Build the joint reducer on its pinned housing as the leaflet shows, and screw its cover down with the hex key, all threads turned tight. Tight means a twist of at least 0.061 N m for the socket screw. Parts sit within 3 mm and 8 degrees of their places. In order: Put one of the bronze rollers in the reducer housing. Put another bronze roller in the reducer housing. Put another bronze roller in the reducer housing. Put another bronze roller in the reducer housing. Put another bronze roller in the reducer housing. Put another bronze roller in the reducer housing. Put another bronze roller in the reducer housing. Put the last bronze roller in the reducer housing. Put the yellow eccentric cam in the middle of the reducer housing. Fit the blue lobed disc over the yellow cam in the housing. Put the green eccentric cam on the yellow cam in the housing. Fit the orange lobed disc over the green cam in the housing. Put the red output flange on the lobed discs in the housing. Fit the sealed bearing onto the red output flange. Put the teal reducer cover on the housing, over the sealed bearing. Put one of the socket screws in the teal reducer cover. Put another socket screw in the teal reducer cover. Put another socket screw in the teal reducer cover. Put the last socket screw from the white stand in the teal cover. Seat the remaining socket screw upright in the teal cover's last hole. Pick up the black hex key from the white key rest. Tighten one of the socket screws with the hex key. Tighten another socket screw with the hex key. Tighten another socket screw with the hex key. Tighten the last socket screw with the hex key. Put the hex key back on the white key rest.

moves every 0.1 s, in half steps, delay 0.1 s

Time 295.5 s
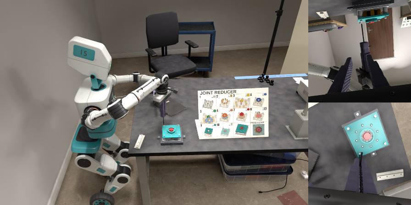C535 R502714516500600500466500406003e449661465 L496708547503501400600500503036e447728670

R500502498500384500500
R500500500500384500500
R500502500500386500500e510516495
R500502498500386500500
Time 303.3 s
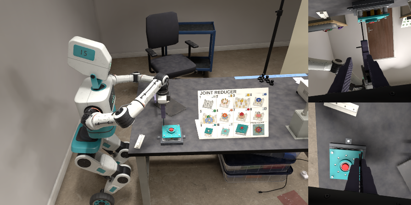C535 R503715516500600500487500599003e454670463 L496708547503501400600500503036e447728670

R500500500500476500500
hold
hold
R500502500
R502504500
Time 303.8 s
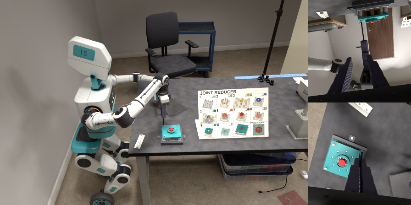C535 R503715516500600500477500597003e454671463 L496708547503501400600500503036e447728670

R502508500
R500508500
R500506500
hold
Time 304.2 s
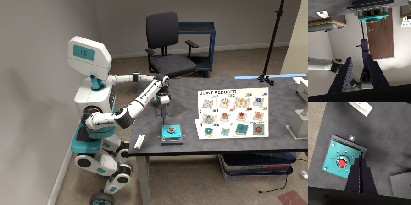C535 R503717516500600500477500597003e454672463 L496708547503501400600500503036e447728670

hold
R500502500500550500500e494490500
R500500500500600500500
R500500500500616500500
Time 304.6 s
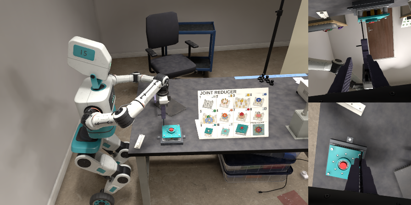C535 R503717516500600500515500599003e453670463 L496708547503501400600500503036e447728670

R500500500500616500500e490482501
R498500500500616500500
R498500500500616500500e488482503
R498500500502616502500
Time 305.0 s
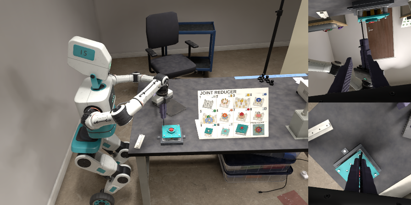C535 R503717515501600500586500551003e451666463 L496708547503501400600500503036e447728670

R500500500502616502500e490482505
R498500502500616502500
R498500502500616500500e490480507
R498500502500616500500
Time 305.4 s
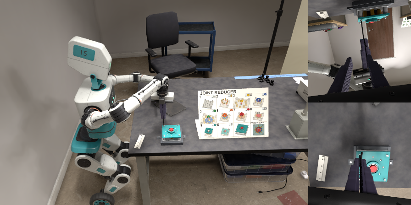C535 R502717515500600500594500465003e449662464 L496708547503501400600500503036e447728670

R500500500502616500500e488478507
R500500502502616502500
R500500502500616500500e487478511
R500500502500616500500
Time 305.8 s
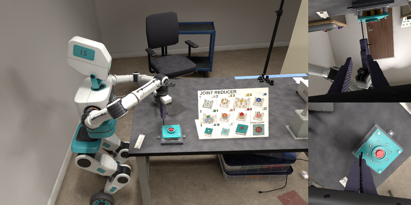C535 R502717516500600500531500405003e446657466 L496708547503501400600500503036e447728670

R500500502500616500500e487478511
R500500500502616500500e492488507
R500500500502616500500
R500500500502616500500e500500500
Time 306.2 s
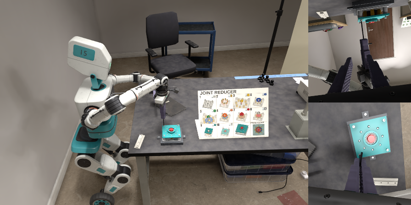C535 R502717516500600500445500416003e444654468 L496708547503501400600500503036e447728670

R500500502500616502500e506506498
R500500500500616502500
R500500500500616500500e500502498
R500500500500616500500
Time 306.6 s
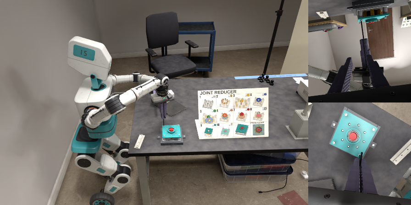C535 R503717516500600500400500490003e445655468 L496708547503501400600500503036e447728670

R500500500502606500500
R500490500500560500500
R500482502500502500500
R498482502500446500500
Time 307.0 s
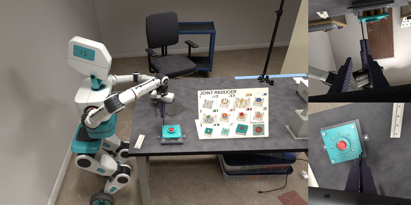C535 R503715516500600500406500534003e444653469 L496708547503501400600500503036e447728670

R500494498500406500500e509514491
R500500498500388500500
R500500500500386500500
R500502498500386500500e508514493
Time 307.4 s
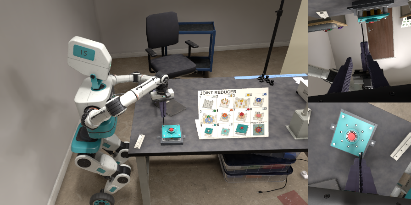C535 R502714516500600500410500457003e446658466 L496708547503501400600500503036e447728670

R500502500500386500500
R498500500498386498500e510514493
R500502498498384500500
R500502498500384500500e512518493
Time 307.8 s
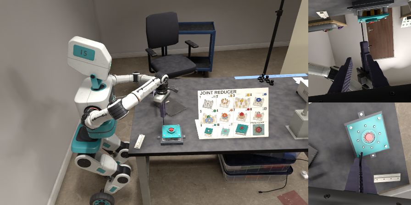C535 R502714516500600500477500403003e448661465 L496707547503501400600500503036e447728670

R500502500500386500500
R500500500500386500500
R500502498500386500500e510516497
R500504498500386500500
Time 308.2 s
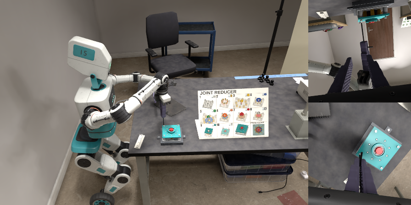C535 R502715515500600500560500420003e451665464 L496708547503501400600500503036e447728670

R500502500500386498500
R502502500500386498500e508514497
R500500500498384500500
R500500502498384500500
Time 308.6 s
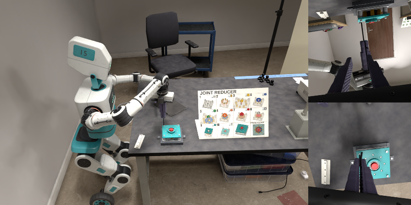C535 R502715515500600500600500496003e453669463 L496708547503501400600500503036e447728670

R502502502500386500500e508514499
R502502500500386500500e498498498
R500502500500386500500e496496498
R500502502500384500500
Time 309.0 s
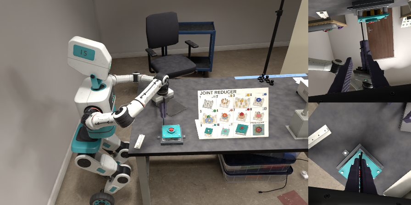C535 R503715516500600500567500574003e454670463 L496708547503501400600500503036e447728670

R500502500500384500500e500504498
R500500500502386500500e496496498
R500498500502394500500
R500502500500434500500
